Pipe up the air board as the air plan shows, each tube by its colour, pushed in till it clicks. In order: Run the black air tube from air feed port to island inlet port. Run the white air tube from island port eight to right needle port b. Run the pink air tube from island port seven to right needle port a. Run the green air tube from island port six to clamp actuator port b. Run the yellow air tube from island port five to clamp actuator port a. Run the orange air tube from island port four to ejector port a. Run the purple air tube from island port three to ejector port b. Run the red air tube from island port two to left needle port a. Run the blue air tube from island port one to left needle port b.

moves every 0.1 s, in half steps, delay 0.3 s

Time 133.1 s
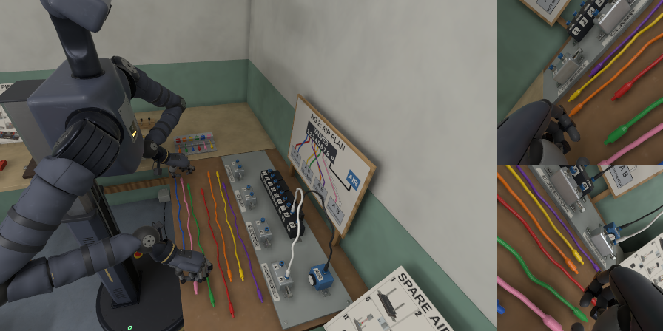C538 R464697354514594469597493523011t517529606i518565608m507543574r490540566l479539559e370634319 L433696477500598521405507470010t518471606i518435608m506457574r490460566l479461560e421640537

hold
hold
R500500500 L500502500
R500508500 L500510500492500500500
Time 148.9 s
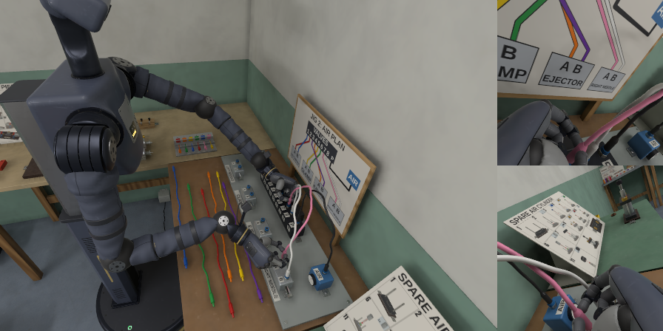C538 R534679366589542517518500402001t518534606i519556608m506545563r490543556l478542551e411668359 L546683424506542410400500494000t518464606i519444608m507455563r490457556l478458551e461624501

L497510503502500501500
L497510505506500502500
L498512506508500502500
L498512506508498502500
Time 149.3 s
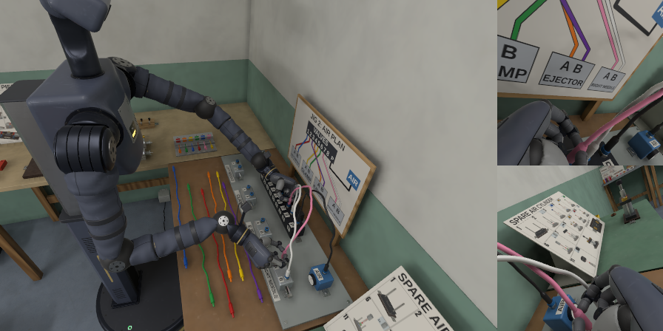C538 R534679366589542517518500402001t518534606i519556608m506545563r490543556l478542551e411668359 L546683424506542410400500494000t519464606i519444608m507455563r490457556l478458551e461624501

L498512508508498502500
L497512510506500502500
L498510508504500501500
hold
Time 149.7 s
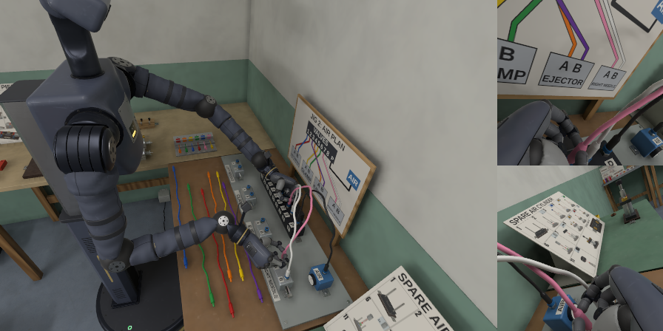C538 R534679366589542517518500402001t518534606i519556608m506545563r490543556l478542551e411668359 L546683424506546411400501494000t519464606i519444608m507455563r490457556l478458551e462623501

hold
R500508500496500493500e500498485
R498516499492500485500e499496475
R499522498492500485500e497496481
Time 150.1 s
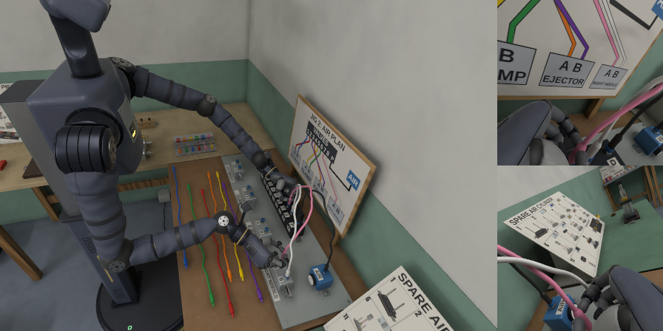C538 R534679366589542517518500402001t518534606i519556608m506545563r490543556l478542551e411668359 L546684425506548413400501494000t519464606i519444608m507455563r490457556l478458551e462622502

R499520498494500490500
R500518500497500495500
R499514502
R499512502
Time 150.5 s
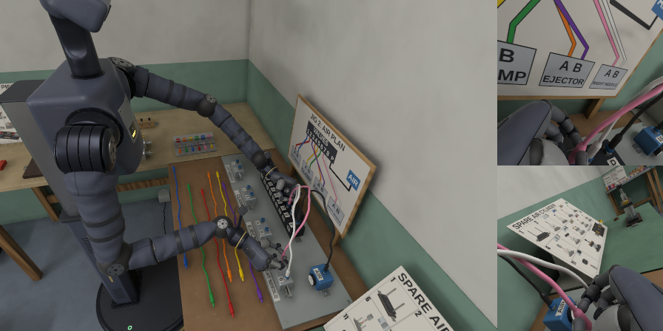C538 R534682366592535515518495402001t518534606i519556608m506545563r490543556l478542551e411667355 L546684425506548413400501494000t519464606i519444608m507455563r490457556l478458551e462622502

R499512502
R500514500
R500516500501500502500t500511495i503488492
Rt500513494i503486490
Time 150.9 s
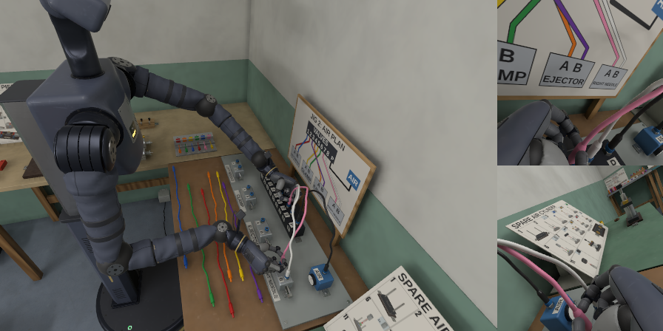C538 R534685366593533515518493402001t519534606i519556608m506545563r490543556l478542551e411667356 L546684425506548413400501494000t519464606i519444608m507455563r490457556l478458551e462622502

R499510502499500502500t500515493i504485489
Rt500517491i504483488 Lt502482491i505519485
Rt500518490i504482486
R499508502499500502500t501519490i505481486
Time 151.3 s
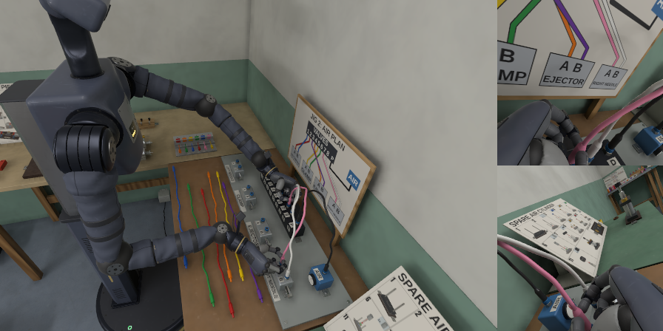C538 R534686365593533515518494402001t519534606i519555608m506545563r490543556l478542551e411667356 L546684425506548413400501494000t519464606i519444608m507455563r490457556l478458551e462622501

R501512504493500502500 L497514503502500499500
R500516506487500503500 L496518501505500495500
R500520506489500503500 L495522503
R499524504 L495526505
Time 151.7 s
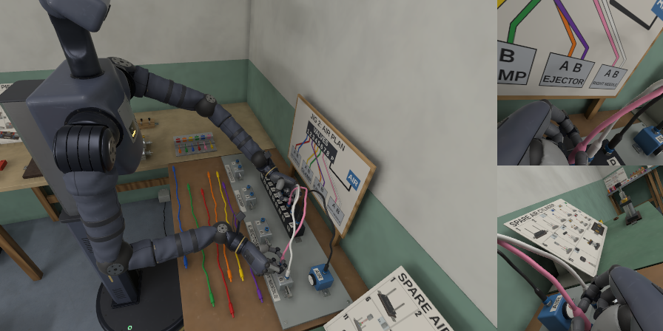C538 R534686365593534515518493402001t519535606i519556608m506545563r490543556l478542551e411667356 L546684425506548413400501494000t518465606i519444608m507455563r490457556l478458551e462622501

R499526502 L495530505
R499528502 L495534505503498503500t501482489i504519487
hold
hold
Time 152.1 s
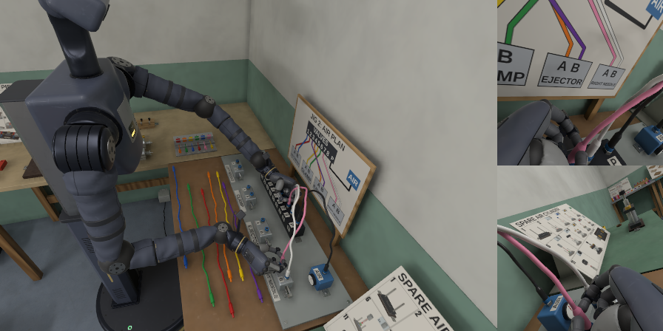C538 R534687366593535512518486403000t520535606i519556608m506545563r490543556l478542551e412667357 L546684424507549413400504494000t518464605i519444608m507455563r490457556l478458551e461623501

Rt499518490i505480485
hold
hold
R499510502 L498530506502500507500
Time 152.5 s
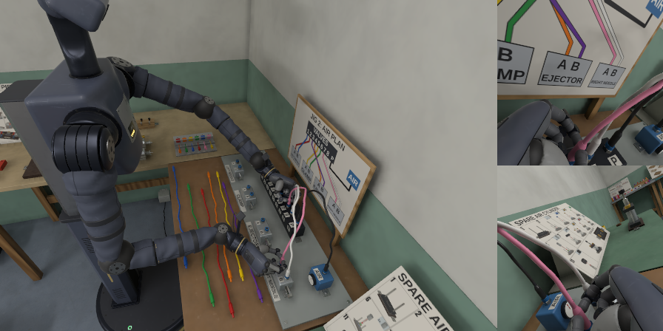C538 R534688366593535512518486403000t520536606i519556608m506545563r490543556l478542551e412667357 L546685424508550414400504494000t519463604i519444608m507455563r490457556l478458551e461624501

R500502500500500500500 L498530506501500511500
R500500500 L498532508
L495534509
L494534507
hold
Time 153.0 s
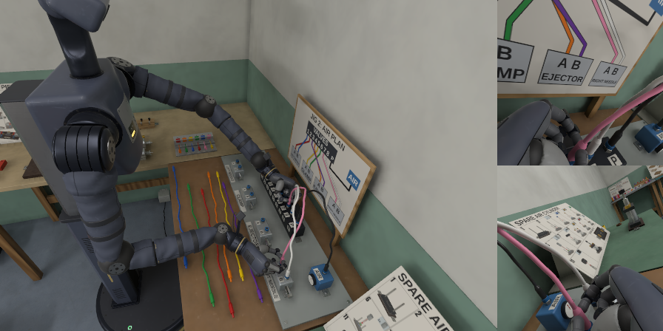C538 R534688366593534512518487403000t519535607i519556608m506545563r490543556l478542551e411667357 L546685424506550413400501494000t520463604i519444608m507455563r490457556l478458551e462623501

L494532507
hold
L494530507
L496522507494498500500
R500500500t499518489i505480484 L497514510484498498500
R500498500 L498506508480500497500
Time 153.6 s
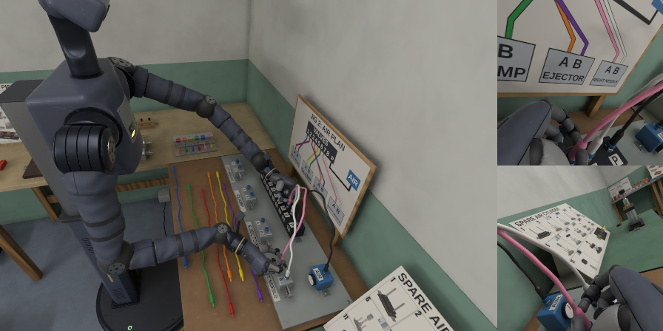C538 R534688366593534512518487403000t519535607i519556608m506545563r490543556l478542551e411667357 L546685424506550413400501494000t521463604i519444608m507455563r490457556l478458551e462622500

L498498506480500497500
R500498500 L499498504
hold
L499500502498500499500
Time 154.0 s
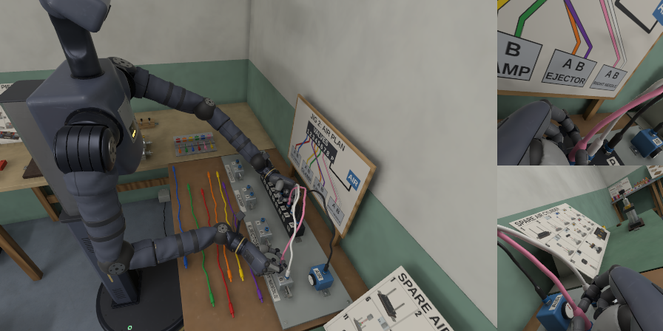C538 R534688366593534512518487403000t519535607i519556608m506545563r490543556l478542551e411667357 L546685425507542409400503494000t520464604i519444608m507455563r490457556l478458551e460626500

hold
L499500502
hold
hold
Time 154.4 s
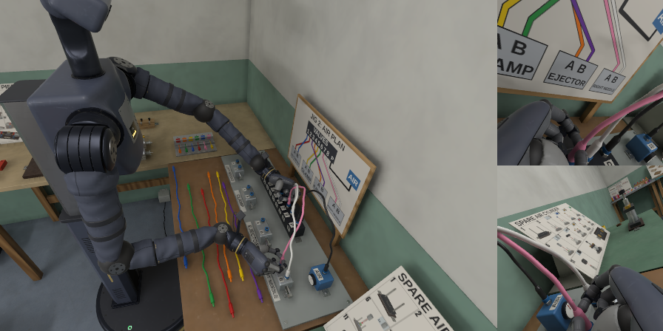C538 R534687366593535512518487403000t518535607i519556608m506545563r490543556l478542551e411667357 L546684425507537407400503494000t519464605i519444608m507455563r490457556l478458551e459627500

L500500500t501486493i503515491
Lt500495498i501506497
R500500500 Lt500501500i500499500
Lt500502500i500498500
Lt500503500i500498499
Lt500504500i500497499
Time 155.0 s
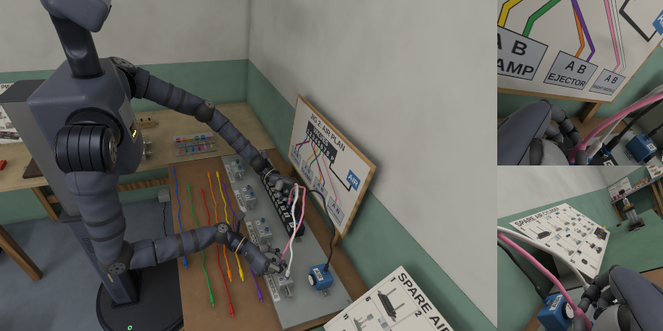C538 R534687366593534512518487403000t518535607i519556608m506545563r490543556l478542551e411667357 L546684425507536407400503494000t519464605i518443609m507455563r490457556l478458551e459627500

Lt499508501i499491499m500501505r500502503l501502502
Lt499505501i499493500m500500506r500501503l500501503
Lt499502501m500500506r500502507l501502505
Lm500500506r500500505l500501503
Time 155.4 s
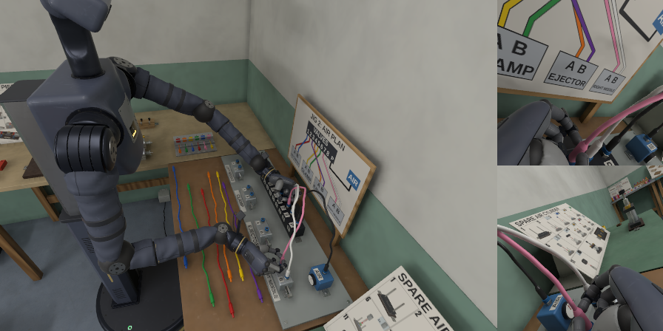C538 R534687366593534512518487403000t518535607i519556608m506545563r490543556l478542551e411667357 L546684425507537407400503494005t519468605i518440608m507455563r490457556l478458551e459627500

Li500501499r500500506l501502503
Lm499501503r500500505l501501503
Lr500500505
Lr500501505l500500503
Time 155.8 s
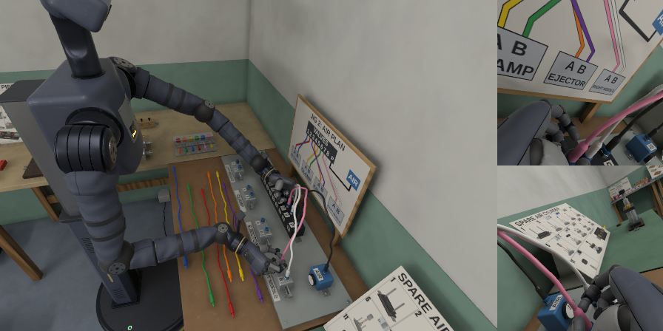C538 R534687366593534512518487403000t518535607i519556608m506545563r490543556l478542551e411667357 L546684425507537407400503494013t518473606i517433608m507455570r490459561l478460555e459627500

Lm500500501
L499502498r499501502l500499503
L498502499504500501500
L499500502510500503500
